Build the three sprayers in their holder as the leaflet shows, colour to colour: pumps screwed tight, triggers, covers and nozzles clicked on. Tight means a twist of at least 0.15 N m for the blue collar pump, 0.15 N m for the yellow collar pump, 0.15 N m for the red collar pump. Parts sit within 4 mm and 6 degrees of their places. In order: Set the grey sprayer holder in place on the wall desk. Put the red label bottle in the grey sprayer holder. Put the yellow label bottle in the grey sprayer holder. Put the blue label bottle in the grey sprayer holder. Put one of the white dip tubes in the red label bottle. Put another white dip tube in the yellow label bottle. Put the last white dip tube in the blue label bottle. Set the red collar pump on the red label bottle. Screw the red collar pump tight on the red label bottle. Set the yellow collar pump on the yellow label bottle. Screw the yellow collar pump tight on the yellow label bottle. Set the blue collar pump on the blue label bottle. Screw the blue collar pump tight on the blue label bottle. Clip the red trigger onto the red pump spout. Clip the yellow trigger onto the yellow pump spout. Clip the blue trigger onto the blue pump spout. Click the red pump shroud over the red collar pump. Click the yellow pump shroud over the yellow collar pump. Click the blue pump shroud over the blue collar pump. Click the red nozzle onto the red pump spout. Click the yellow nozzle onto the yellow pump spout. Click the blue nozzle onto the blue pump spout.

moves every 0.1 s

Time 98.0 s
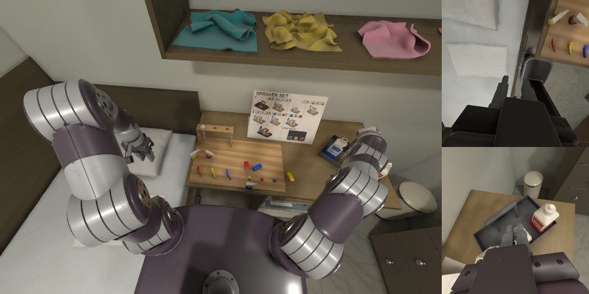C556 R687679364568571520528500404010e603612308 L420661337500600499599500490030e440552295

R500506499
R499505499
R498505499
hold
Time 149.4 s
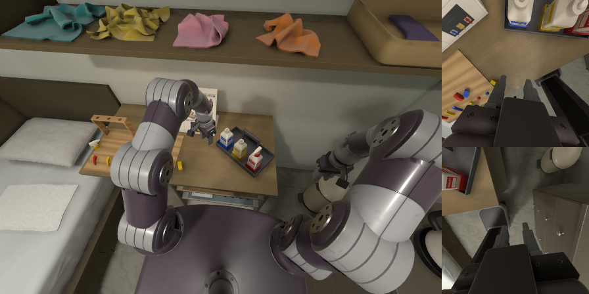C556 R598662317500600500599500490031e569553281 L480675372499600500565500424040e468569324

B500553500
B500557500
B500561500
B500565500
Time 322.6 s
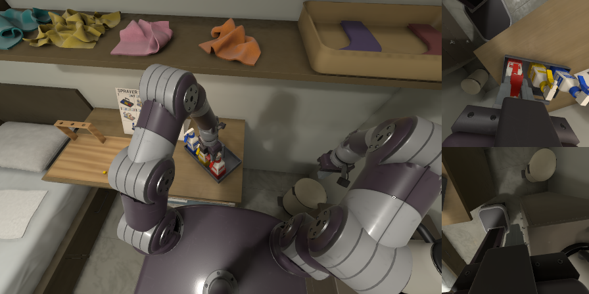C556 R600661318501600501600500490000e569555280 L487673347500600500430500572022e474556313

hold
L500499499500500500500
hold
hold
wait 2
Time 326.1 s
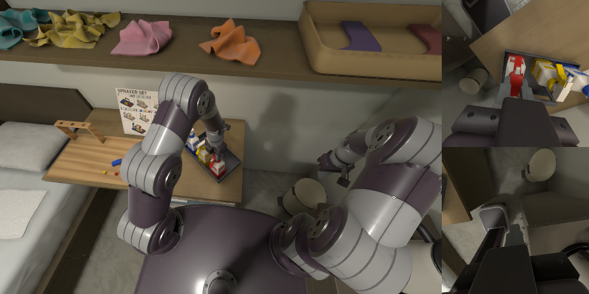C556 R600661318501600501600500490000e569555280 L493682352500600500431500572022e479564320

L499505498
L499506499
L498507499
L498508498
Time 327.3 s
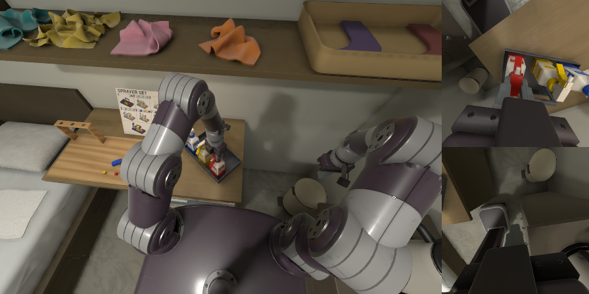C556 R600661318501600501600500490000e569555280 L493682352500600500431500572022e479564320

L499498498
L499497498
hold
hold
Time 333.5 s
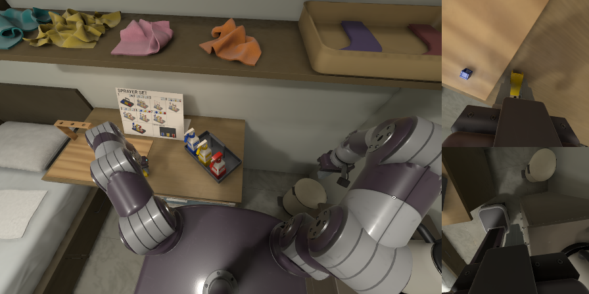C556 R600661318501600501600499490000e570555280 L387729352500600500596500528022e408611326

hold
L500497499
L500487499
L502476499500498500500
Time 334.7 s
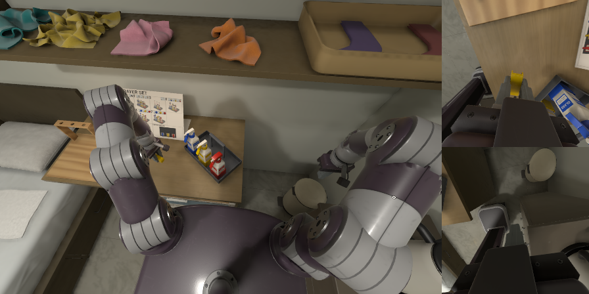C556 R600661318501600501599499490000e569555280 L418694357499600501539500592022e429577327

L552466507499464499500
L552468507499464499500
L553469507500464499500
L554470508500464499500
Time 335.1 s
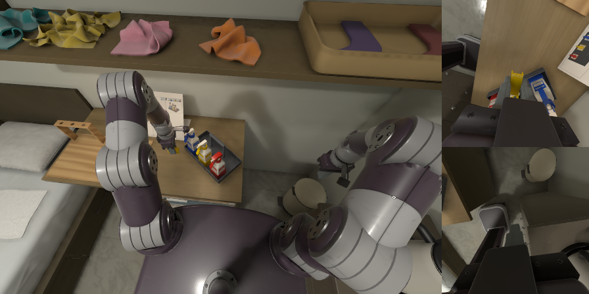C556 R600661318501600501599499490000e569555280 L438682360500600500492500600022e445565324

L554472508500464499500
L553475507500466499500
L547481507500470499500
L539489506500476499500
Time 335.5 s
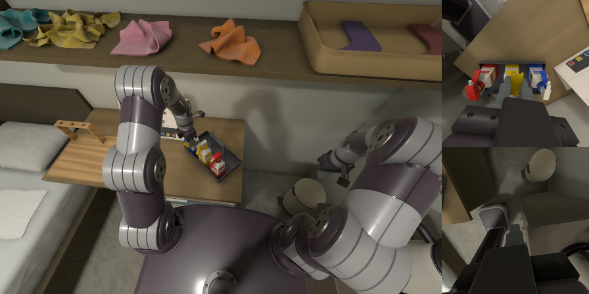C556 R600661318501600501600499490000e569555280 L463671365500600500441500581022e459559321

L525498504500483499500
L513504502500490499500
L505505500500495499500
L501504499500498500500
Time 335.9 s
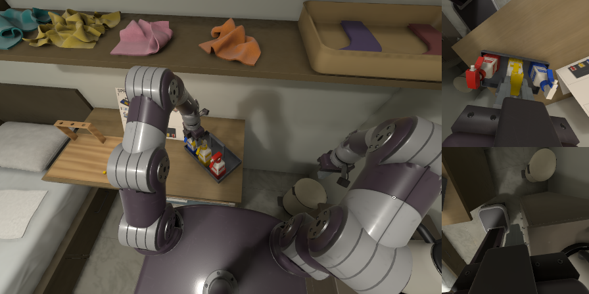C556 R600661318501600501600499490000e569555279 L468673366501600500430500572022e463561322

hold
hold
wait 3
L499500500
hold
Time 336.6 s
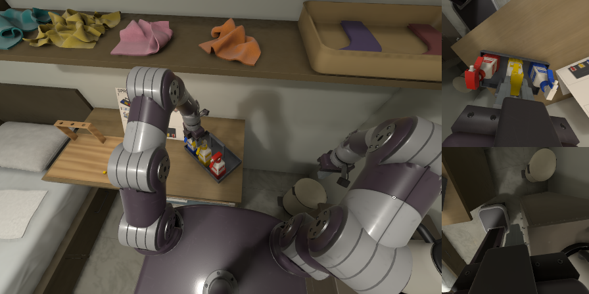C556 R600661318501600501600499490000e569555280 L468673366500600500430500572022e463561322

L499499499
hold
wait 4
L502500503496500498500
L505501507493500496500
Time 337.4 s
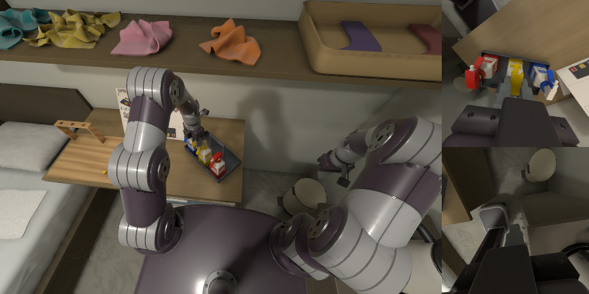C556 R600661318501600501600499490000e569555280 L469673367501600498430503572022e463562323

L508503511490501494500
L510503513488501493500
L508502512489500494500
L506502508492500495500
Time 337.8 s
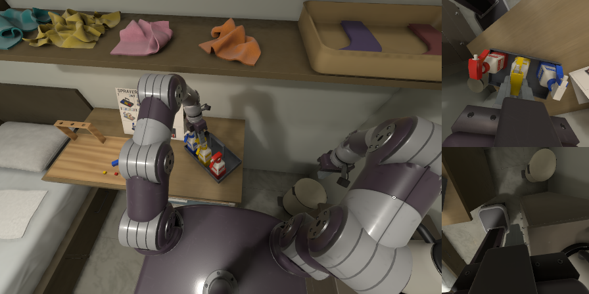C556 R600661318501600501600499490000e569555279 L473674372510598481432521570022e462572331

L503503502
L501504499499500499500
L500504498
L500503499
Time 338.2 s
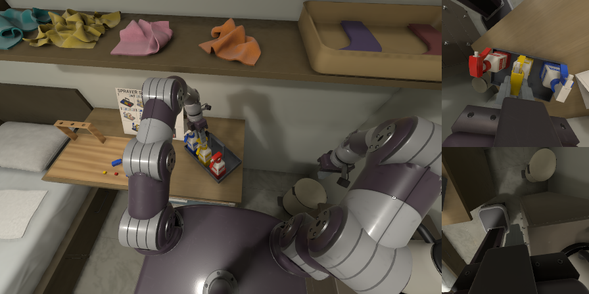C556 R600661318501600501599499490000e569555279 L474676373513596477433525570022e462575334

L501501498501500501500
L502500496502500502500
L501500496507501506500
L501500497511501510500
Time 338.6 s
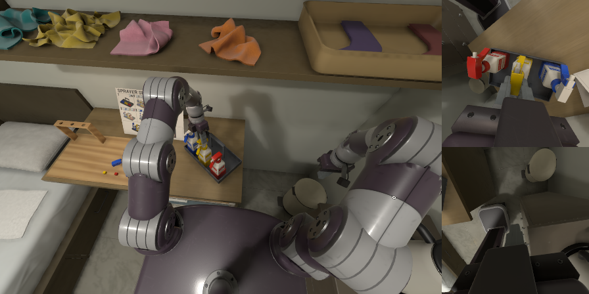C556 R600661318501600501600499490000e569555279 L474677372508598482432519571022e464573331

L501501497512499510500
L500502498511499508500
L499504499508499503500
L498505499505499498500
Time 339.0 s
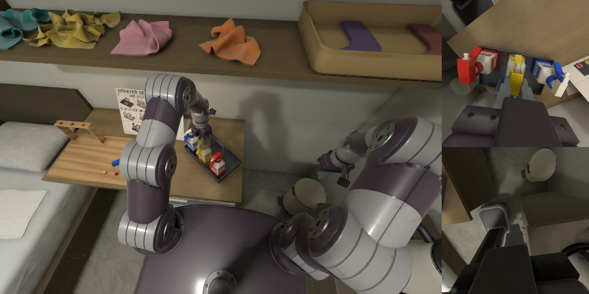C556 R600661318501600501600500490000e569555280 L474679371497600497430500572022e467569328

hold
L498500499
hold
hold
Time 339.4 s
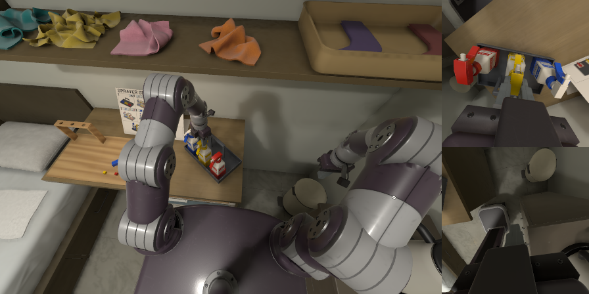C556 R600661318501600501600499490000e569555279 L474679371499600499430500571022e467569327

hold
L499501499
L499504499501500499500
L499505499
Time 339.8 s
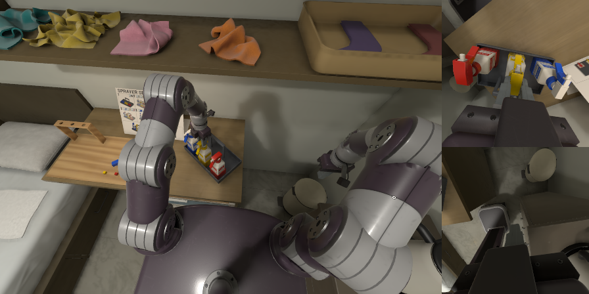C556 R600661318501600501600500490000e569555280 L474680371500600500430500571022e467569328

L499504499
L499503499
L499504499
L499505499
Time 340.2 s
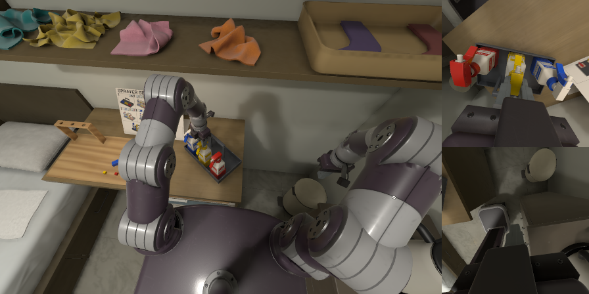C556 R600661318501600501600500490000e569555280 L474682372500600500430500571022e467570328

L499506499
L499508499
L499508498
L499500500500500500500
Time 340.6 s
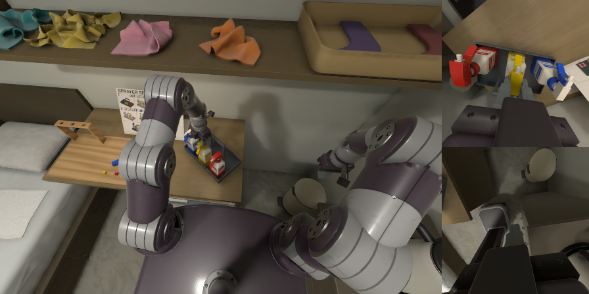C556 R600661319501600501600500490000e569555281 L474682372501600501430500571022e466570329

L499500499
L499500500
hold
hold
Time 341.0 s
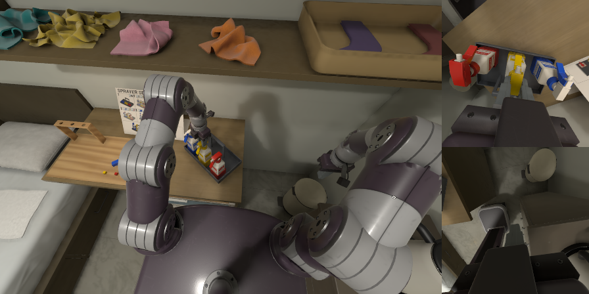C556 R600661318501600501600499490000e569555280 L474682372501600501430500571022e466570328

hold
L499500498
L499499498
L499498498499500501500
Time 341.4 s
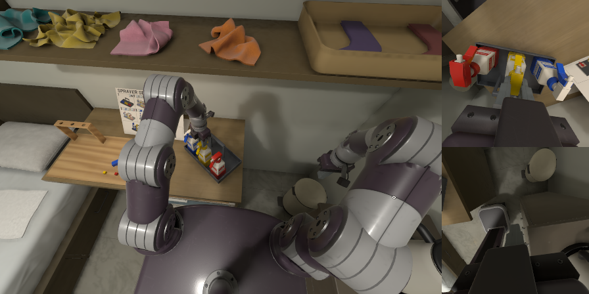C556 R600661318501600501600500490000e569555280 L474682372501600501430500571022e467570328

L499497499
hold
hold
hold
L499500498
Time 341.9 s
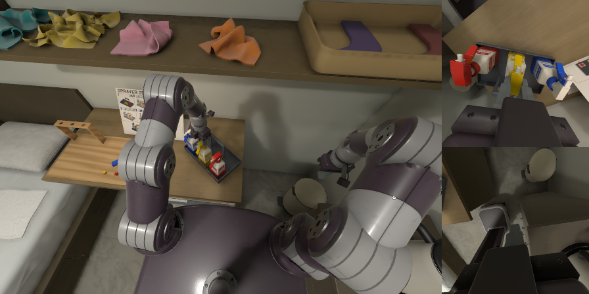C556 R600661318501600501599500490000e569555279 L474681372500600501430500571022e467569328

L499502498499500500520
hold
hold
hold
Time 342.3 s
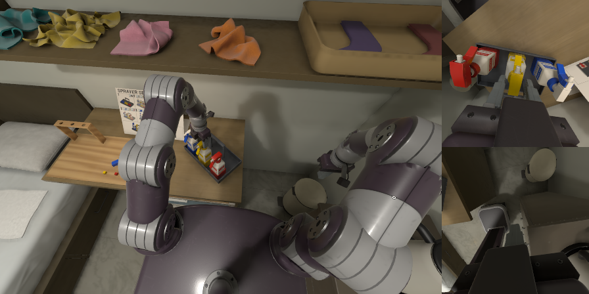C556 R600661318501600501600499490000e569555279 L474682371501600500430500571042e467570328

L499497499
L499487499
L498477499500500500504
L493475498500501500500
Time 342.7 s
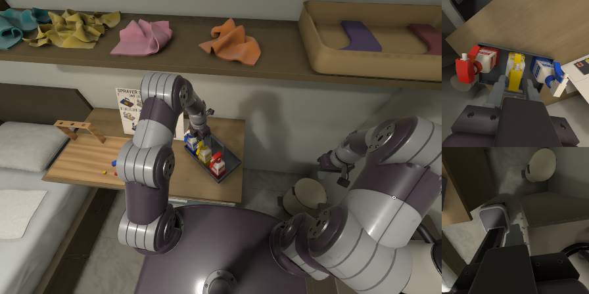C556 R600661318501600501600500490000e569555279 L474677371500600500430500571042e466566326

L484478498500503500500
L469485498500504500500
L454494497500504500500
L442502495499504500500
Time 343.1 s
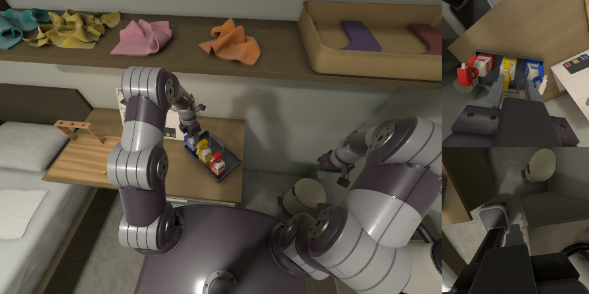C556 R600661318500600501600500490000e569555280 L461670371501600500434500575046e458562323

L436506495499505501500
L435509495500506501500
L437509495500505501500
L447506495500504501500
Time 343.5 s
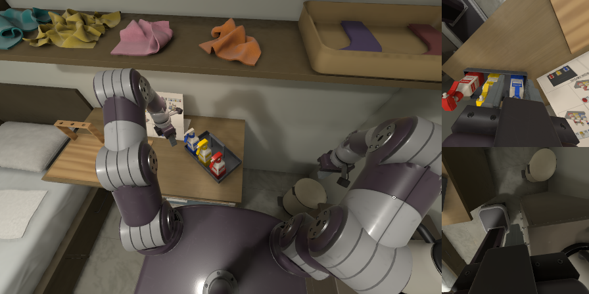C556 R600661318501600501600500490000e569555280 L433674368501600500440501580046e443564323

L460503496500504501500
L479501498
L494500499
hold
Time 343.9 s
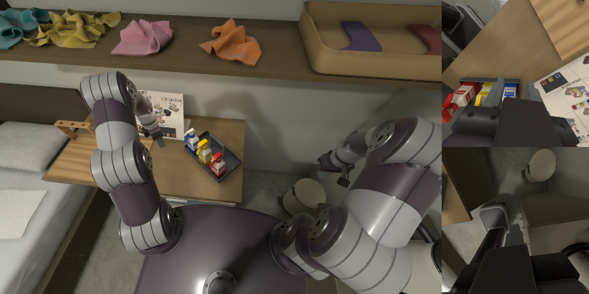C556 R600661318501600501600499490000e570555280 L422675368500600499443501582046e437565323

hold
hold
hold
B500504500
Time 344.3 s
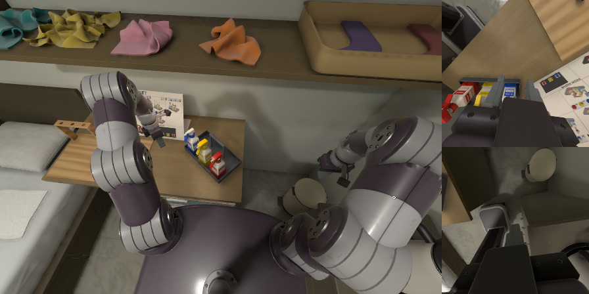C556 R600661318501600501600499490000e569555280 L422675368500600499443500582046e437565323

B500516500
L498500499 B500532500
B500544499
B500549499
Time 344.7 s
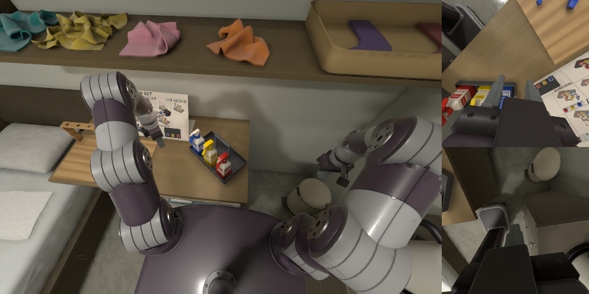C556 R598661319500600501600500490000e566555280 L421674368499600499442500582046e434566324

B499548500
B499539500
B500525500
hold
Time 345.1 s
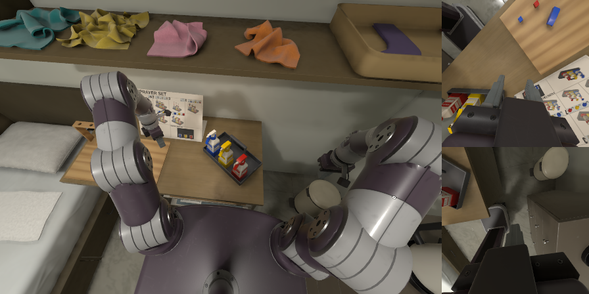C556 R602660318501600501599499490000e573555280 L424675368500600499442501582046e440565323

hold
hold
hold
hold
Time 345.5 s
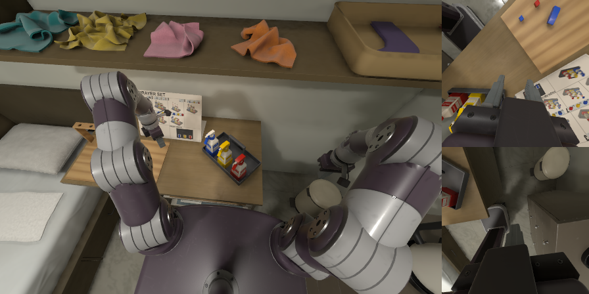C556 R599661318500600501600500490000e568555280 L422674368499600499443500582046e436566323

hold
hold
hold
L488507498500501500500
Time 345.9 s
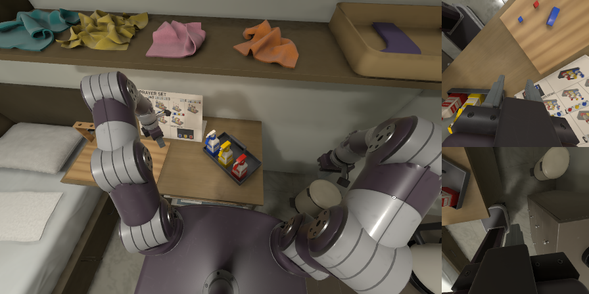C556 R600661318501600501600499490000e569555280 L422675368500600499442500582046e437566323

L473517497500502500500
L459525497501503500500
L449529497501504500500
L446530496500504500500
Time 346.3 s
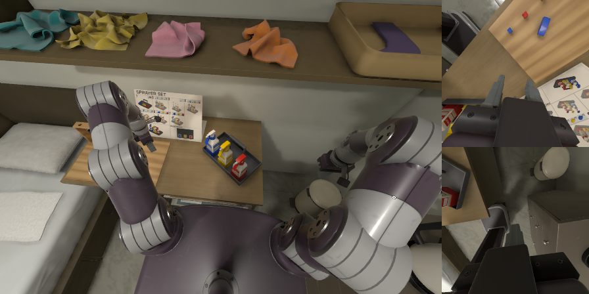C556 R600661318501600501599500490000e569555280 L406685366500600499446501584046e426575326

L447530495501504501500
L448530495501505501500
L449531496501505501500
L454534497501504501500
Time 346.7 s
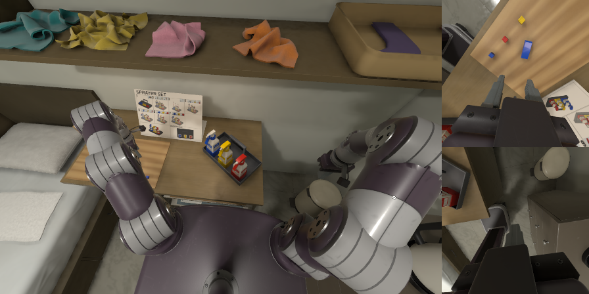C556 R600661318501600501600500490000e569555280 L383699364501600499452501588046e411592325

L463535497501503501500
L477529498501503501500
L490521499
L497511499
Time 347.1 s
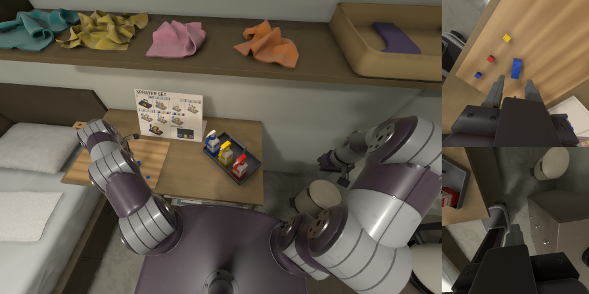C556 R600661318501600501599499490000e570555279 L372711363501600499456501590046e405608324

L500504499
hold
hold
hold
L500499499
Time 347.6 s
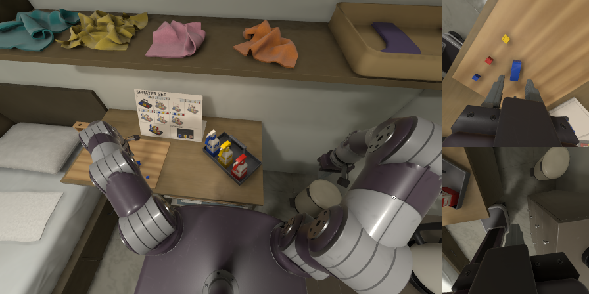C556 R600661318501600501600499490000e570555280 L371714363500600500456500590046e405609325

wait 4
L501499499
L502498499
hold
hold
hold
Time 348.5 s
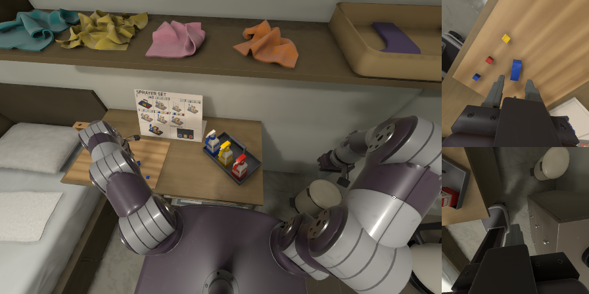C556 R600661318501600501600499490000e570555280 L372714363500600500456500590046e405609325

L499506499
L498514498500499500500
L499520497
L499523498500499501500
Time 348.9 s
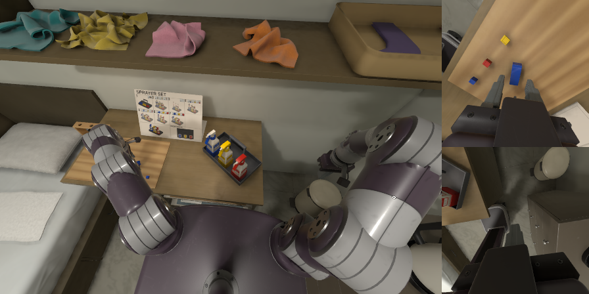C556 R600661318501600501600499490000e570555280 L371719363501600500455501589046e405615324

L499521498
L500516499
L500509499
L501504499
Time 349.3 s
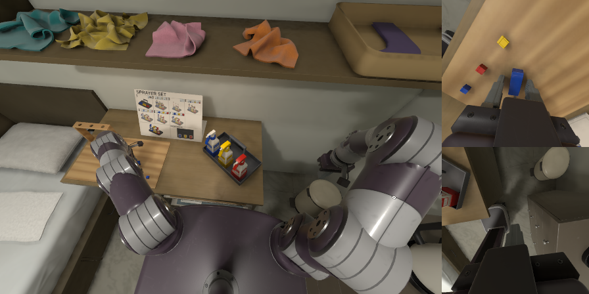C556 R600661318501600501600499490000e570555280 L371727363500600499455501589046e405623324

L500501499
hold
hold
hold
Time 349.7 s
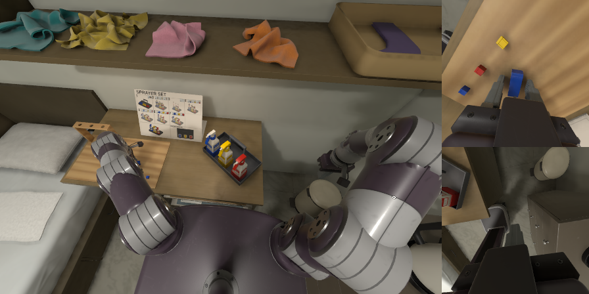C556 R600661318501600501600499490000e570555280 L371728363500600500455500589046e405623324

L501499499501500500460
L501499499501500500460
L501498499500500500472
hold
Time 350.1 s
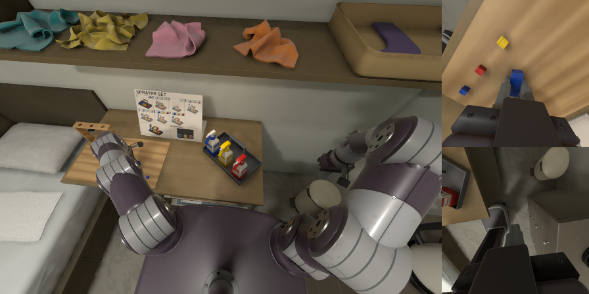C556 R600661318501600501600499490000e570555280 L371728363500600500455500589022e405623324

L500494500
L500485499
L501480494500502500500
L502481487500507500500
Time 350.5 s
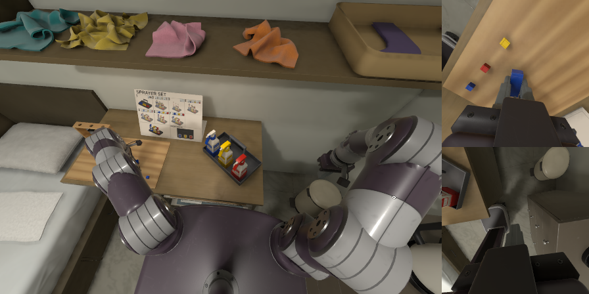C556 R600661318501600501600499490000e570555279 L371722361499600500457499590022e404617324

L506482480500513500500
L514480473499518499500
L525476472499523499500
L536472475499527500500
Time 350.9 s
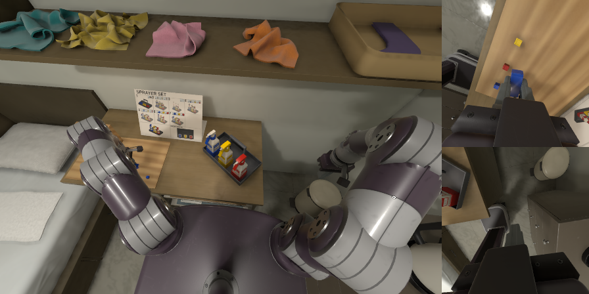C556 R600661318501600501599499490000e570555280 L379713351499600501486499599022e405600321

L546470481499530500500
L553470488499532499500
L557471494499534499500
L558472498499534499500
